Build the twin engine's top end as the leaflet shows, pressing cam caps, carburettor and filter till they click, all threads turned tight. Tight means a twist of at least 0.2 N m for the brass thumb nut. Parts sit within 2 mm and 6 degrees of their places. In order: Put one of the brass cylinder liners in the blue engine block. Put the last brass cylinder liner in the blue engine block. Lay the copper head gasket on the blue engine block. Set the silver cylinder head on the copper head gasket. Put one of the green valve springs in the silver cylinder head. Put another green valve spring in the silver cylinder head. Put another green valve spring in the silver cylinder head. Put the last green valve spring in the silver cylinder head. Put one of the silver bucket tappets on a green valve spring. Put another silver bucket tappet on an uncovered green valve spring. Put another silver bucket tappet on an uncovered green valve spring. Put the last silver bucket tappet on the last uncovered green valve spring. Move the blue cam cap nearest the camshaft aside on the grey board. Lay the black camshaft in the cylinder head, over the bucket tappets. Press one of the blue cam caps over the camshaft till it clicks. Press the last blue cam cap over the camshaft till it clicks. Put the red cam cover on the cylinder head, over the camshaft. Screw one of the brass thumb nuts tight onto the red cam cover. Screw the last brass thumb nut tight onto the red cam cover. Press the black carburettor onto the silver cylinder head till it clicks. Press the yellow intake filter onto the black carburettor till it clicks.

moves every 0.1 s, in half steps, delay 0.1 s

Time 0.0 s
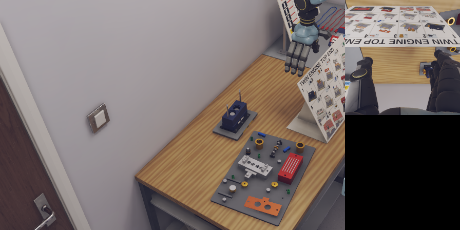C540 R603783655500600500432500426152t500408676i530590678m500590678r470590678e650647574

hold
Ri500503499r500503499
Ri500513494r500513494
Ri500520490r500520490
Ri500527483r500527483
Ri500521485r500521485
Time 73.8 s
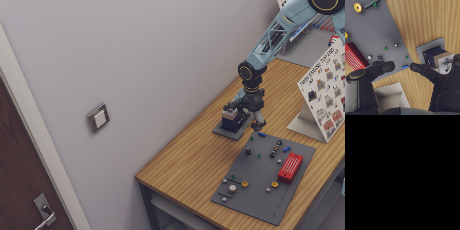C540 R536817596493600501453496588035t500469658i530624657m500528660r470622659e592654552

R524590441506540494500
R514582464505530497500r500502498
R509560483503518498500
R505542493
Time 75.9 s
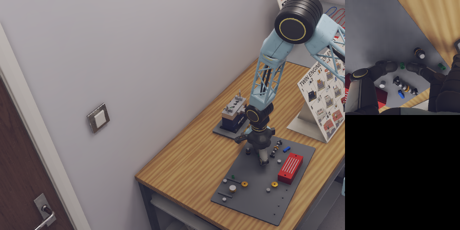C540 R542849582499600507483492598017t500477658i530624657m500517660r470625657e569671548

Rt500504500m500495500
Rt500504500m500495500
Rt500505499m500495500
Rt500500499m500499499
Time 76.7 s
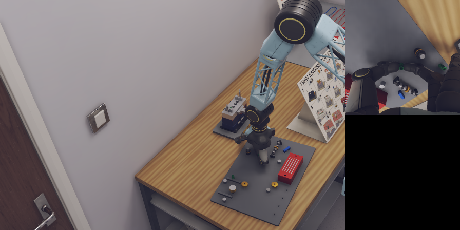C540 R542849582499600507483492598007t500481657i530620661m500512659r470620661e568671548

R500470500i500493505r500492506
R501454502i500495504m500496498r500492506
R499430503t500502499r500492505
R499408503i500498501r500495503
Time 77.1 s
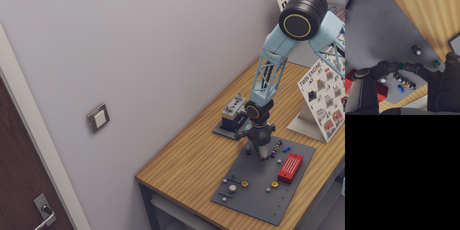C540 R542842583499600508483492598007t500481658i530613667m500512660r470611668e571667546

R494390515499490498500i500501499r500497502
R488382536499476498500i500501499r500498501
R477390566497462499500i500498501
R467406592497456499500
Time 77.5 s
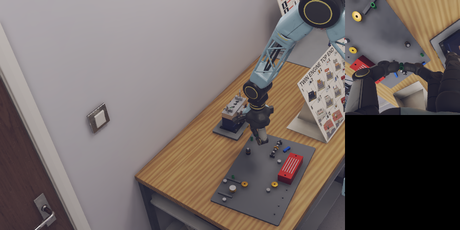C540 R540820587498600507473492596007t500481658i530613667m500512660r470606671e584655539

R460430612499454498500i500496502
R455454624499456498500i500496502
R453478629500456500500
R453498634500454500500
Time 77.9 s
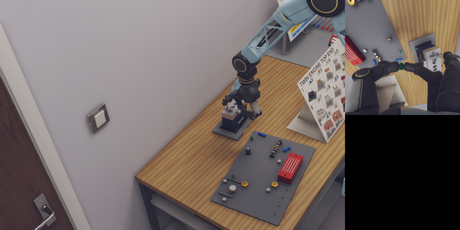C540 R532807609497600505444494583007t500481658i530607670m500512660r470605671e591653549

R455520628501456502500
R459542615501458502500
R469552588501466502500
R481546552501480502500
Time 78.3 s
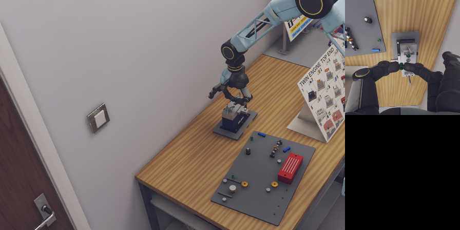C540 R523812633496600504422494562007t500481658i530607670m500512660r470605671e589665567

R490532519502492503500
R497522504
R500514500
hold
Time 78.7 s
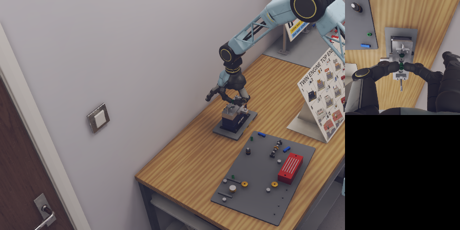C540 R522818638494600504418493557007t500481658i530607670m500512660r470605671e587672575

R500502500
hold
hold
hold
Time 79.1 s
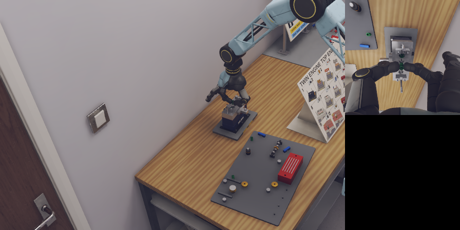C540 R522819638494600504418493557007t500481658i530607670m500512660r470605671e586672575

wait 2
R500502500
R498504501499500498500
R497508502
R497508502
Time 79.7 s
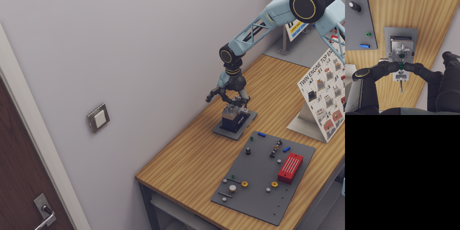C540 R521820638495600504418494557007t500481658i530607670m500512660r470605671e586673575

R498508501
R500506500
R500510500
R500510500
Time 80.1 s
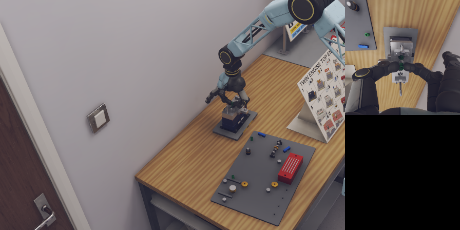C540 R521821639495600504418494557007t500481658i530607670m500512660r470605671e585674576

R502510499
R502508499
R502508499t500501500i500499501m500495497
R500504500
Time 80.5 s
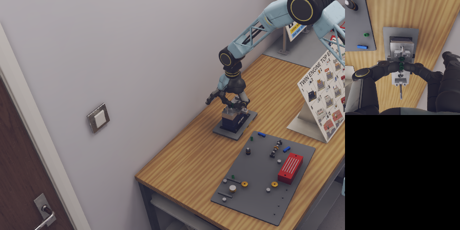C540 R521823639495600504418494557007t500481658i530606670m500512660r470605671e584675576

hold
R500500500
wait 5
R500500500m500497499
R500498500t500501500m500499500
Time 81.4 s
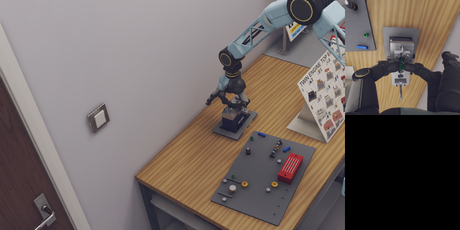C540 R521823639495600504418494557007t500481658i530606671m500511660r470605671e584675577

Rt500499500m500501500
R500496500
R500488500t500498500m500501499
R500478500
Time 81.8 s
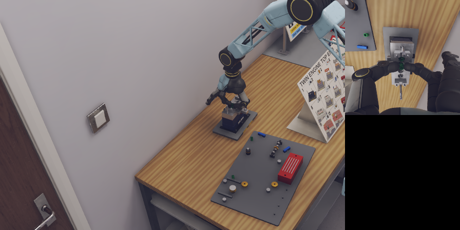C540 R521823639495600504418494557009t500480658i530606671m500513660r470605671e584675576

R502460499t500495500m500504500
R503446496500496500500t500493500i500509494m500510500r500509495
R504440491499482498500t500491499i500514491m500512500r500514491
R507446484499464498500t500492500i500514490m500511500r500514490
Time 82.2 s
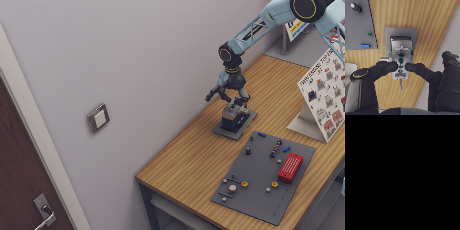C540 R521816638495600504418493557017t500476658i530607670m500517660r470608670e587671574

R512460477499452498500t500495500i500510492r500509493
R520472466499448498500t500499500i500506495r500506495
R525492454498444497500r500504497
R527508450498440497500i500502498
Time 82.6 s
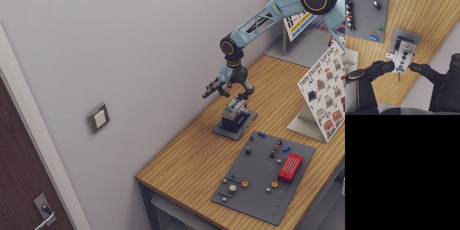C540 R524807634495600502405494530035t500469658i530623659m500528660r470622660e594665573

R527526450497438499500
R527534455497438499500r500502498
R524540457497438499500i500503497
R520544459497436499500
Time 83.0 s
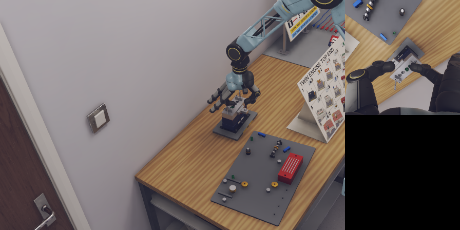C540 R529811624496600499401496488034t500470658i530622660m500528660r470623658e600662574

R521546463498436501500
R522548465498438501500
R518550467498438501500i500504496
R516554468498438501500
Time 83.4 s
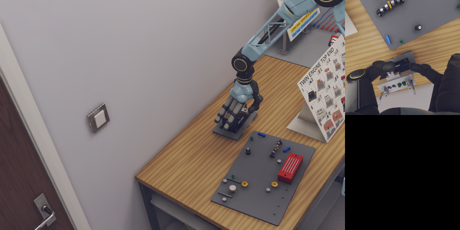C540 R533820616496600497416495446034t500470658i530622660m500528660r470623659e602665580

R515556473497438504500
R514556476497438504500i500503497
R513550482499446503500
R507544487498458501500i500503497
